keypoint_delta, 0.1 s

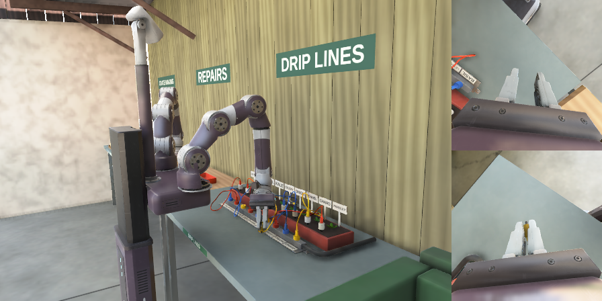R 119 502 1203, -11 78 -61, -97 6 24, 11. L -289 448 1865, -1 98 -21, -85 10 52, 32. Base. Camera 636, -1 17 99, 100 4 0

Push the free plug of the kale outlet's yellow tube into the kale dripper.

R497456529494518527516517523 L500500500500500500500500500 B500500500
